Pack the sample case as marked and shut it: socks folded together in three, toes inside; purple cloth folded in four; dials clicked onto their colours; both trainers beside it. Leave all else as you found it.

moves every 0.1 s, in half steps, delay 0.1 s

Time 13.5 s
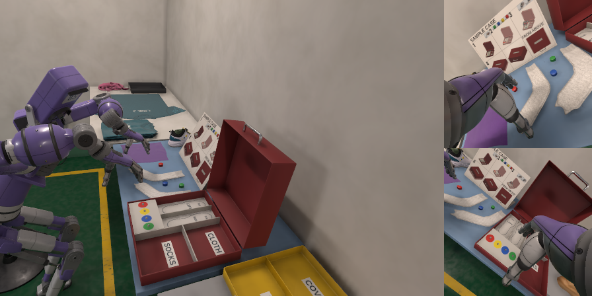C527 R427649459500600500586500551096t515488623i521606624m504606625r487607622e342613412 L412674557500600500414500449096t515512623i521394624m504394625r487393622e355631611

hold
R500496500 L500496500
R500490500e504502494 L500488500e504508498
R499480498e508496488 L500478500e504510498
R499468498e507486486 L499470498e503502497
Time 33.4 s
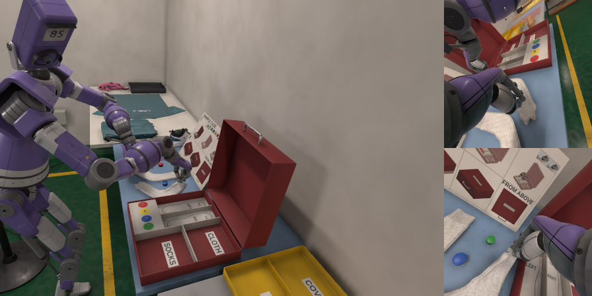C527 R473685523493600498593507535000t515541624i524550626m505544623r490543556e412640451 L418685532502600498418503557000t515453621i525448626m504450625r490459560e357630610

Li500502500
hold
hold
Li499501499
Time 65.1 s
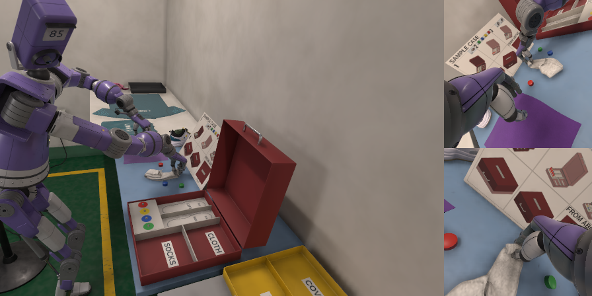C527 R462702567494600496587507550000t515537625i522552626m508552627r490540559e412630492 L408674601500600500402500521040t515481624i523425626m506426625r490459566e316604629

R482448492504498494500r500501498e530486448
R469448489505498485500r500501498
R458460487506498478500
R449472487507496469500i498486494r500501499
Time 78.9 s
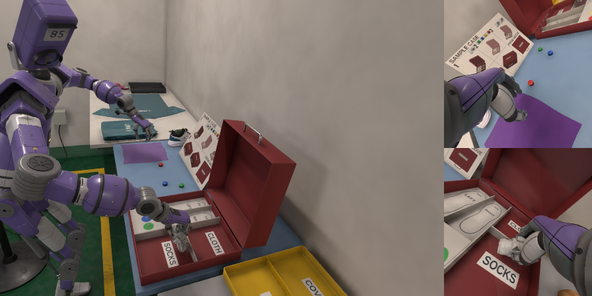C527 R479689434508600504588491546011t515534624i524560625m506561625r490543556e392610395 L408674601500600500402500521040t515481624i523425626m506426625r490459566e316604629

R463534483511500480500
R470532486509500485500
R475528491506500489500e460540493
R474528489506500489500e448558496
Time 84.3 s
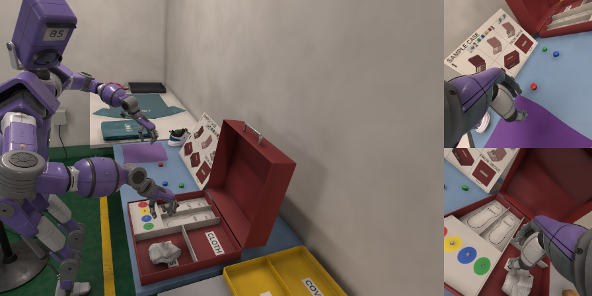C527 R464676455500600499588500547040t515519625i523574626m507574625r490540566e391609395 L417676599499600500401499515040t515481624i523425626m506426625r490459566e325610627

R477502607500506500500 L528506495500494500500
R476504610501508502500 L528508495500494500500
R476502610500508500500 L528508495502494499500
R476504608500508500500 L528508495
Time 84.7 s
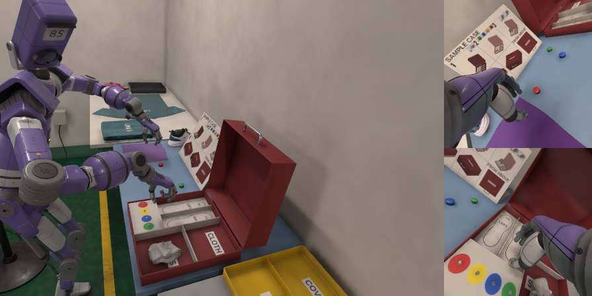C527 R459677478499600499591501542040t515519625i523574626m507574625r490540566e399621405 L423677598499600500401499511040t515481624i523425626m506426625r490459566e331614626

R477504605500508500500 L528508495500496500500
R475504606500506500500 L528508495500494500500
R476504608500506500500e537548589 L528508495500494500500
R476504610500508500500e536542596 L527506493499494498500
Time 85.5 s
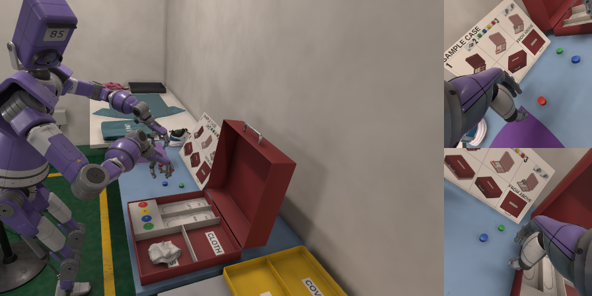C527 R449678523499600500595501532040t515519625i523574626m507574625r490540566e411640444 L434680596500600500400500504040t515481624i523425626m506426625r490459566e340619622

R476504603499508498500e505516606 L514504496502496499500
R481502588e501508591 L512504497
R485500569502504499500e498504568 L509502496500498500500
R493500535 L506500500
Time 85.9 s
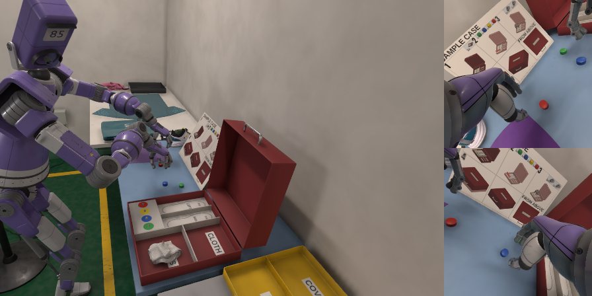C527 R444679543499600499596501527040t515519625i523574626m507574625r490540566e411642463 L437681596500600500400500501040t515481624i523425626m506426625r490459566e343620621

hold
R500500500500500500500
hold
hold
hold
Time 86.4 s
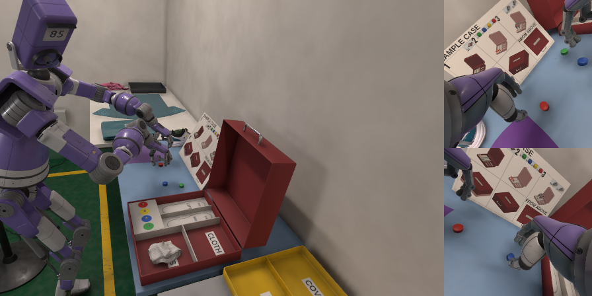C527 R444679546500600499596501527040t515519625i523574626m507574625r490540566e411642465 L437681596500600500400500501040t515481624i523425626m506426625r490459566e343620621

B500502502
B499507507
B498514514
B497521522
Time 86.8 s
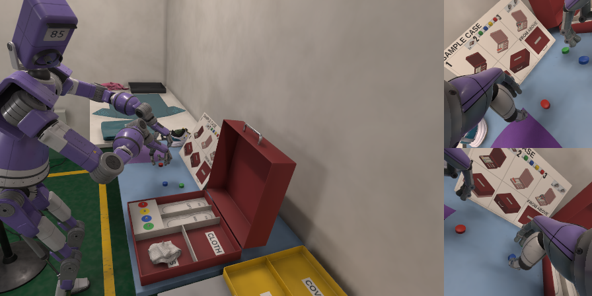C527 R442679550499600500596501529040t515519625i523574626m507574625r490540566e410642469 L434681600500600500400500499040t515481624i523425626m506426625r490459566e340620624

B496527529
B495531533
B495534536
B495534537
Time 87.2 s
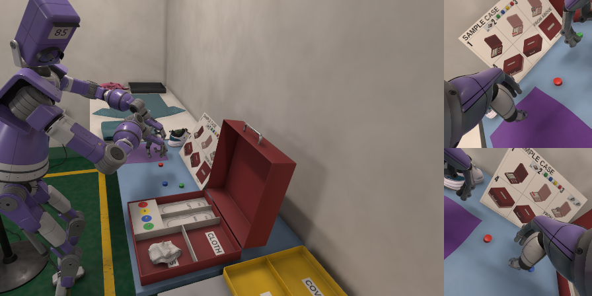C527 R431679572499600500593501537040t515519625i523574626m507574625r490540566e407642488 L419681621500600500401500490040t515481624i523425626m506426625r490459566e323620636

B495533535
B495530532
B496526528
B497521522
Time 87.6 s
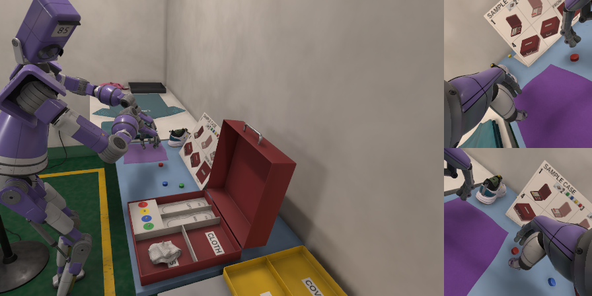C527 R418679593500600499589501546040t515519625i523574626m507574625r490540566e403642507 L401681641500600500402500480040t515481624i523425626m506426625r490459566e304620646

B498513514
B499506507
hold
hold
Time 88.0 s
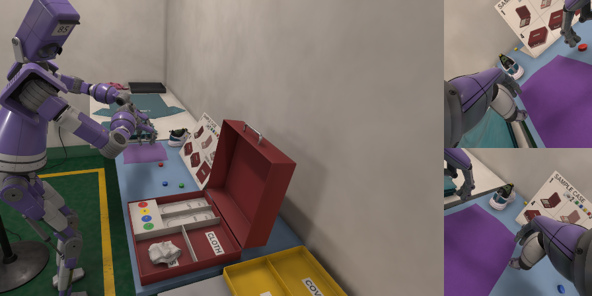C527 R414679599500600499588501548040t515519625i523574626m507574625r490540566e401642512 L396681646500600500402500478040t515481624i523425626m506426625r490459566e298620649

hold
hold
hold
hold
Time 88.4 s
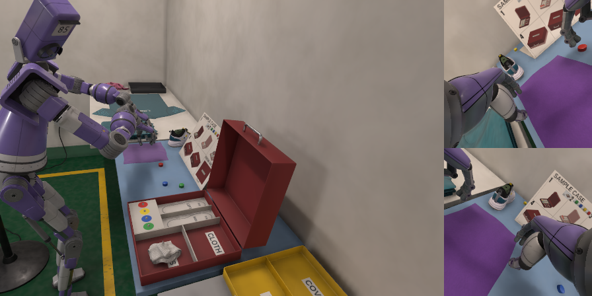C527 R414679599500600499588501548040t515519625i523574626m507574625r490540566e401642512 L396681646500600500402500478040t515481624i523425626m506426625r490459566e299620648

hold
R499526503500506500500 L501524497500492500500
R498554505500514500500 L500550496500484500500
R495582509500520500500 L500574494500480500500
R497590508502520499500 L501580497500482500500
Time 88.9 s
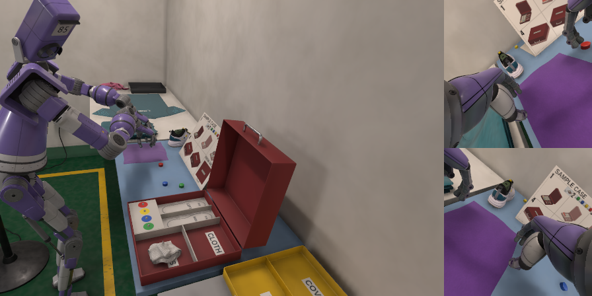C527 R414686599499600499591501542040t515520625i523574626m507574625r490540566e397646514 L396688645500600500404500471040t515481624i523425626m506426625r490459566e300625646

R496578506502512499500 L501570497500490500500
R498560501e486512504 L499552498
R500540500 L500534500
R502526499 L500524500
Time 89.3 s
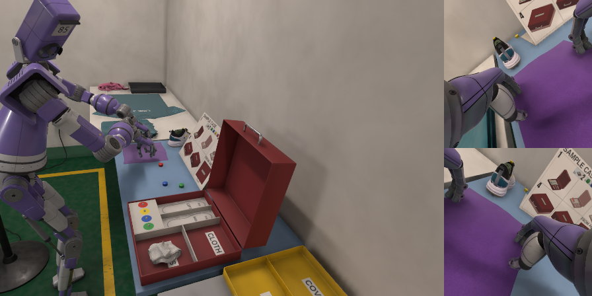C527 R413701600499600500593501536040t515520625i523574626m507574625r490540566e393649515 L396701644499600500406499465040t515481624i523425626m506426625r490459566e302631643

R500512500 L500512500
hold
hold
hold
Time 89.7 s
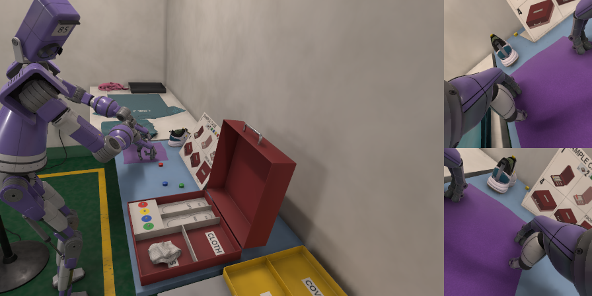C527 R413703600500600500593500536039t515520625i523574625m506574625r490540566e392649515 L396703645500600500406500465040t515481624i523425626m506426625r490459566e302632642

R500504500t500505500i500495500m500495500 Lt500495500i500506500m500505500
L500504500
Rt500505500i500495500m500495500 Lt500495500i500506500m500505500
Rt500505500i500495500m500495500 L498506501t500496500i500506500m500505500
Rt500505500i500495500m500495500 Lt500496500i500506500m500505500
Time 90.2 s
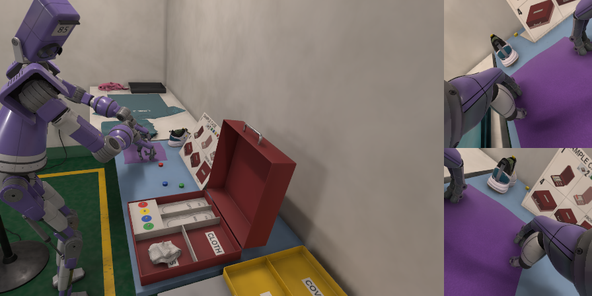C527 R413703600500600500593500536030t515524625i523569626m506568625r490540566e392650515 L396703645500600500406500465030t515475624i523431626m506431625r490459566e302632642

Rt500505500i500494500m500495500 Lt500496500i500506500m500505500
Rt500505500i500494500m500495500 Lt500495500i500506500m500505500
Rt500505500i500494500m500495500 Lt500495500i500506500m500505500
Rt500505500i500494500m500495500 Lt500495500i500506500m500505500
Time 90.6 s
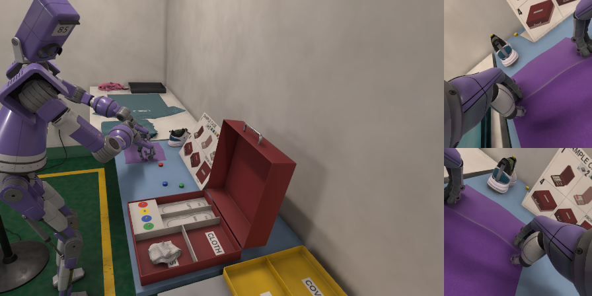C527 R413703600500600500593500536018t515529625i523562626m506562625r490540566e392650515 L396703645500600500406500465018t515471625i523439626m506438625r490459566e302632642

Rt500506500i500494500m500495500 Lt500495500i500506500m500505500
Rt500506500i500494500m500495500 Lt500495500i500506500m500505500
Rt500506500i500494500m500495500 Lt500494500i500507500m500506500
Rt500507500i500494500m500495500 Lt499494500i500507499m500506500
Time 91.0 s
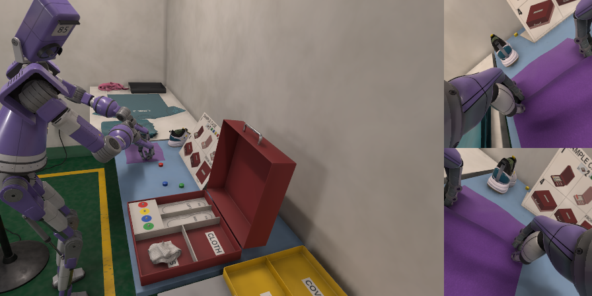C527 R413703600500600500593500536005t515535625i524554626m507556625r490540566e392650515 L396703645500600500406500465006t516466625i524446626m506444626r490459566e302632642

Rt500507500i500493499m500495500 L500504500t499494500i500506499m500506500
Rt500508499m500494499 L500506500t500493499m500506499
Rt500504499 Lt500492498i499504499m500502499
Rt501513496i498494498m499495498r500500499 Lt501484494i497508497m499506496r500500498
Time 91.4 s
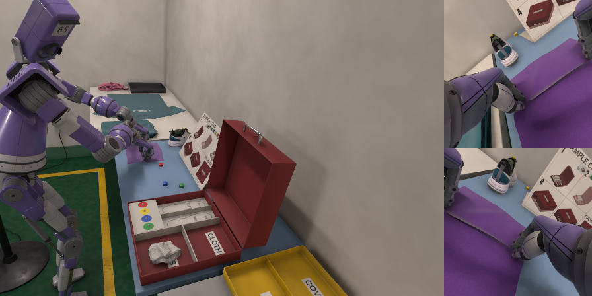C527 R413703600500600500593500536000t515538626i525550626m507552626r490540566e392649515 L396703644500600500406500465000t515463626i525450626m506450626r490459566e302632642

Rt502521492i497490496m498492495r500500497 L498504501t502476490i496512495m499509494r500500497
R501504497t503527489i496487495m498489494 Lt502474490i496512495m499510494
Rr500500497 L499506503r500500497
Ri494489495r500500497 Lr500500497
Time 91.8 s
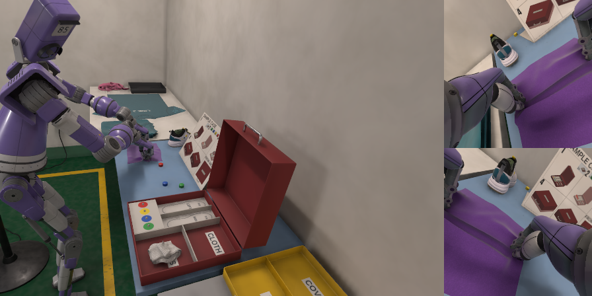C527 R413703601499600500593500536000t514540625i527548625m504550625r490540563e392650515 L396703644500600500406500465000t515461625i525452625m507451625r490459563e302632642

Lm498510495
Rr500500497 Lr500500497
R503504497
Ri496488495r500501497 Lt503475490r500499497
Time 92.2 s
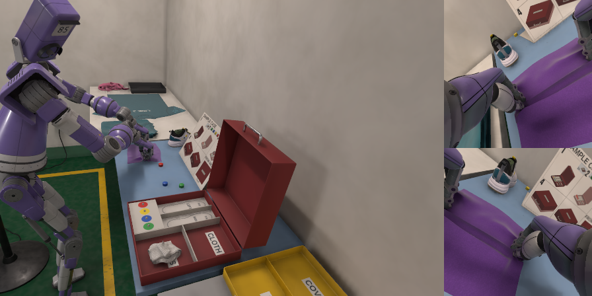C527 R413703601499600501593500536000t513541625i524550625m504549625r490541560e392650515 L396703644500600500406500465000t515461625i525451625m506451625r490459559e302632642

hold
R503496497r500501498 L498498501
R503476497r500501499 L498476501r500499499
R504450498r500501499 L499448503
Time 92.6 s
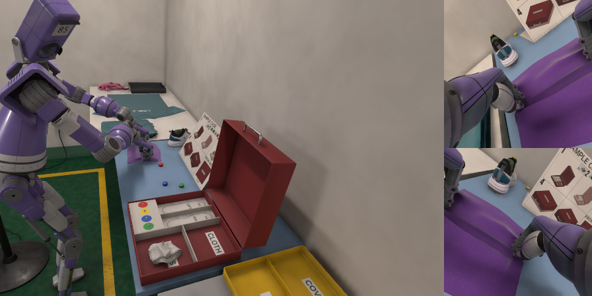C527 R413702600499600500593501536000t513541625i523550626m504549625r490542557e392649515 L396703644500600500406499465000t515461625i525451625m506452625r490458557e302632643

R504428498499500498500r500501499 L500424504502498499500
R501420497 L499414503
R501416497e523474508 L499408503
R499418498e524470512 L499410503
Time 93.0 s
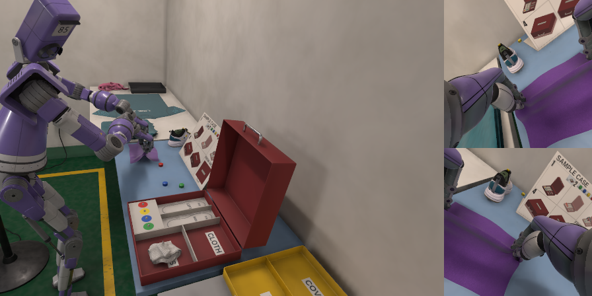C527 R413689600500600501593499536000t513541625i523550626m504549625r490543556e395647515 L396689644500600500407500464000t515461625i525451625m506452625r490457556e300627645

R499416498 L496412500
R492424492498500501500 L487422490
R477448477 L473448477
R466472464498498501500 L460474462500498500500
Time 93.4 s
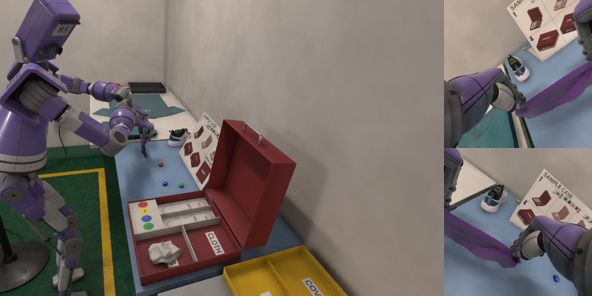C527 R412671599500600500593500536000t513541625i523550626m504549625r490543556e400642517 L395671642500600500407500464000t515461625i525452625m506452625r490457556e297620649

R458492457 L455490454e470488506
R456498456 L454498452501498502500
R453502455498498501500 L452500453499498503500
R455500454e497510471 L452500453498498501500
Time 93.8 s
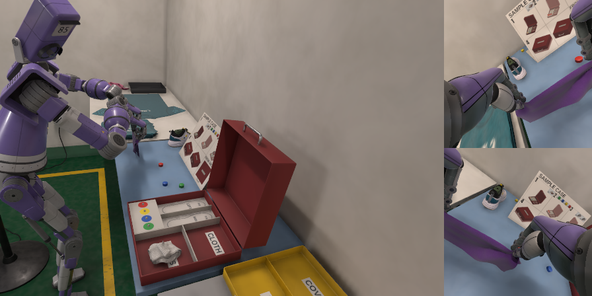C527 R403669590500600500593500537000t513541625i523550626m504549625r490543556e399645511 L385669633500600501407500463000t515461625i525452625m506452625r490457556e291618650

R456502456500498500500 L454500452500498500500
R456502458500498500500 L456500451
R457502459498498501500e500504478 L457500455498498501500
R466500466498498501500e522482486 L466500464498498501500
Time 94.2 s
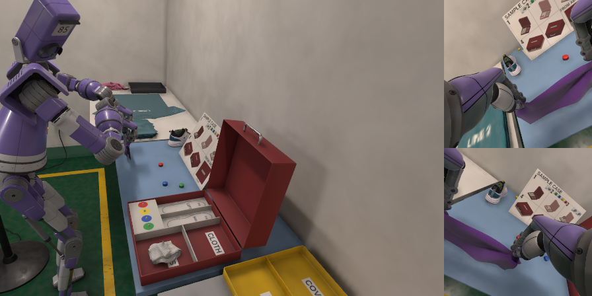C527 R395669582501600500592499538000t513541625i523550625m504549625r490543556e398647506 L377669624500600501408500461000t515461625i525452625m506452625r490457556e287618649

R482500482e523478493 L481502480
Li495511495
hold
Li495512495
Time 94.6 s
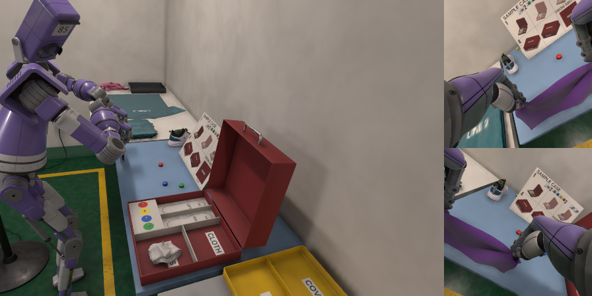C527 R390669577500600500592500539000t513541625i523550625m504549625r490543556e401644504 L372669619500600500408500460000t515460625i525451625m506451625r490457556e285618649

hold
hold
hold
hold
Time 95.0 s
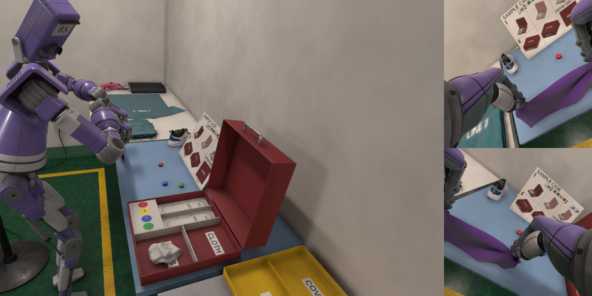C527 R390669577500600499592500539000t513541625i523550625m504549625r490543556e401644504 L372669619500600500408500460000t514460625i524451625m506452625r490457556e285618649

hold
hold
hold
hold
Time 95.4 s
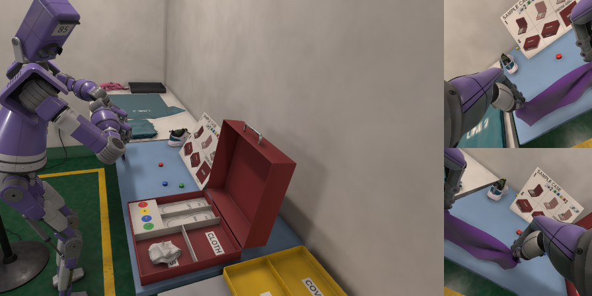C527 R390669577500600499592500539000t513541625i523550625m504549625r490543556e401644504 L372669619500600500408500461000t514460625i524451625m506452625r490457556e285618649

hold
hold
hold
hold
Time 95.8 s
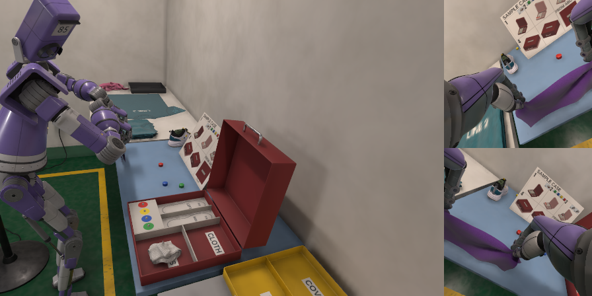C527 R390669577500600499592500539000t513541625i523550625m504549625r490543556e401644504 L372669619500600500408500461000t514460625i524451625m506452625r490457556e285618649

hold
hold
hold
R503520501 L502520499
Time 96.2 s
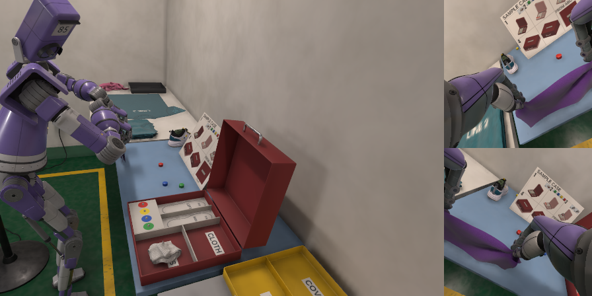C527 R390669577500600499592500539000t513541625i523550625m504549625r490543556e401644504 L372669619500600500408500461000t514460625i524451625m506452625r490457556e285618649

R507540501499500503500 L507542501499500503500
R523548508495500513500 L524550510495500513500
R539542516488500524500 L540542518491500525500
R550540522487500531500 L550540522487500531500
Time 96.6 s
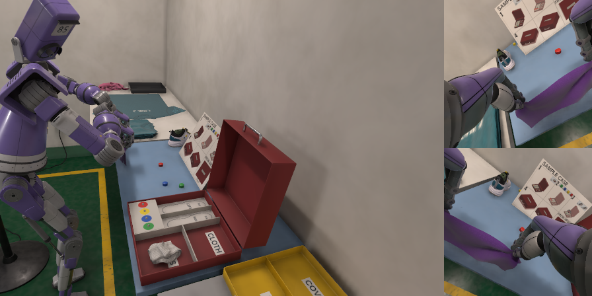C527 R394677579491599495592510538000t513541625i523550626m504549625r490543556e400645502 L376677621491599496409490461000t514460625i524451625m506451625r490457556e291623648

R553542523488500533500 L552542522485500532500
R557548522488500533500 L555546523485500532500
R558552524487500531500 L558550524487500531500
R558556526487500531500 L558556526487500531500
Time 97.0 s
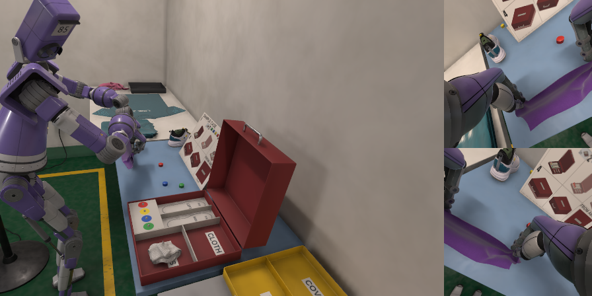C527 R405687584468594485586535536000t513541625i523550626m504549625r490543556e401644506 L387687625467593486414464463000t514460625i524450625m506451625r490457556e309627644

R558556526487500531500 L558558526489500531500
R552552522488500529500 L553554523491500530500
R547542519491500525500 L545544520491500525500
R542536517492500523500 L540538518492498523500
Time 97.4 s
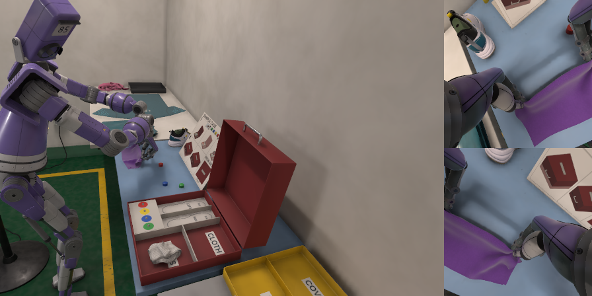C527 R415697588449583477576556532000t513541625i523550626m504550625r490543556e401640518 L397697629448583478424444468000t515459625i524450626m506451625r490457556e330629634

R534530514492500518500 L533530517493498520500
R520520507496500510500 L520518511496500512500
hold
R502500499
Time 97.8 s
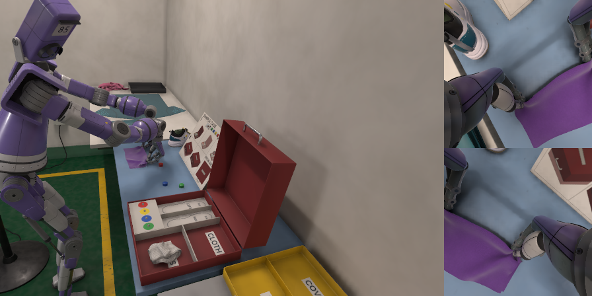C527 R420701590441576474570565530000t513541625i523550626m504550626r490543556e400635527 L402701631440576475430435470000t515459625i524450626m506451625r490457556e343628626

L498500501
hold
hold
R503500501t504523491 L503500501t503478491
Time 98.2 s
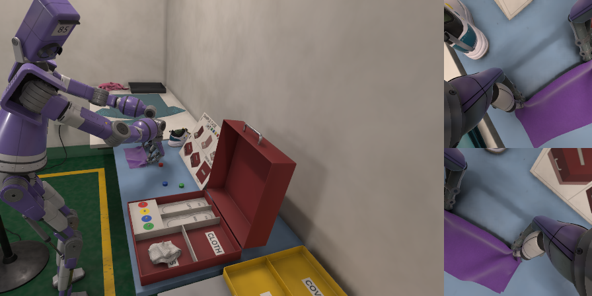C527 R420701590441577474571564530000t513541625i523550626m504550626r490543556e400636527 L402701631441577475430436470000t515459625i524450626m506451625r490457556e342628626

R505498502t503512495i499496498m502498497r500499503 L505498502t502488495i499505498m500502497r500501502
R508498503t502495499i501511501m502511499r500497506 L508498503t501505499i500490501m500488500r500502506
R510496504t502484500i501517500m502518500r500499506 L510496504t500515500i500486500m500481500r500502508
R521486509t500481500i500518500m501518500r500499506 L522486510t501517500i500479500m500482501r500502507
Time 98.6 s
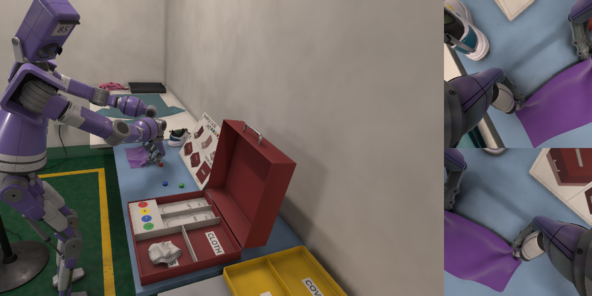C527 R421701590441577474571564530008t515537624i524559626m506560625r490541561e400634528 L403701632441577475430436470008t515464624i524444627m506440625r490460562e344627625

R530474514t500487500i499511499m501510500r500500505 L531474513499502498500t500512500i500485498m500490500r500500504
R524470512508490494500t500495500i499504499m500504500 L524470510498510490500i500493499m500497500
R510468504515480489500m500500501 L510468504497518482500
R497466497521476487500e524520434 L496466500494524476500e440504560
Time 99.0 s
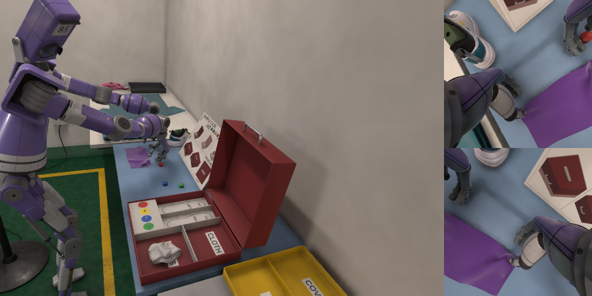C527 R426696592444579475571561536031t515524624i523570625m506570625r490541566e401631531 L408696634443579477426439474031t515476624i524430625m506430625r490460566e348624623

R490462496524474486500m500499500e523518430 L490462496493526473500e433502558
R486466493525472487500e516518430 L487464495493528473500t500499500e433502552
R486466493525472487500 L488464496493528473500
R484472492523472488500 L485468495491528473500
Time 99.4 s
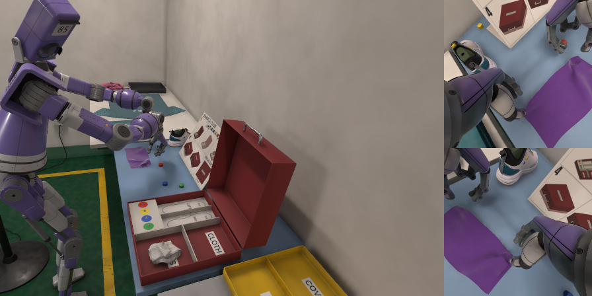C527 R424689592458588479567546559031t515524624i523570625m506569625r490541566e405635517 L407689633456588484412454492031t515476624i524431625m506430625r490460566e335624634

R482472492521472487500 L484470494492528475500
R476476490517468489500 L486478493493532479500
R472480490516464491500 L489484494497534482500
R468486490512464493500 L491488493498534486500
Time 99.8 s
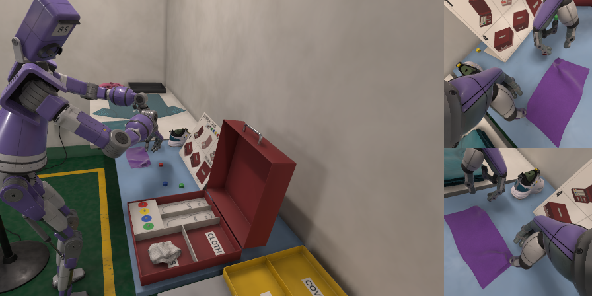C527 R420683590472595485553529580031t515524624i523570625m506569625r490541566e407638504 L404683632469595489406471517030t515476624i524431625m506430625r490460566e323625641

R464486487511464491500 L489488494498536486500
R462488486511464491500 L489488494498538486500
R463490485511464491500 L489490494498536486500
R464490487511462491500 L488490492498536486500
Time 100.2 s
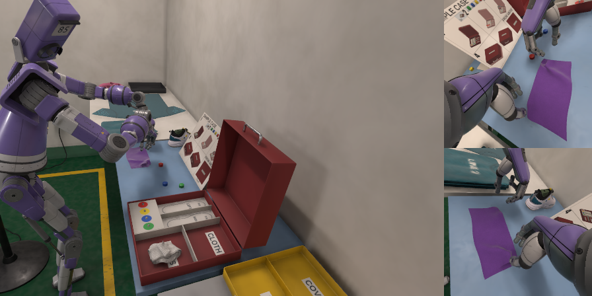C527 R413681587481597487534519592031t515524624i523570625m506569625r490541566e407638498 L402681631477597495410480539030t515476624i524431625m506430625r490460566e320625642

R462492488512464493500 L486490493498536486500
R462490486512464493500 L487490495498536486500
R462490486511464491500 L487490495498536486500
R463490485511464491500 L488490492498536486500
